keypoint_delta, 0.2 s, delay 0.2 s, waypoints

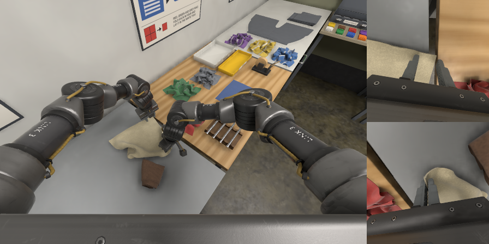R -72 701 353, -18 97 15, -64 0 -77, 4. L -192 714 544, -3 98 20, 79 -10 60, 39. Base. Head 0 54. Camera 1559, 0 81 58, 100 0 0

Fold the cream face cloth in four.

R499499501500500496506501502 L502501502502501501494501496 B500500500
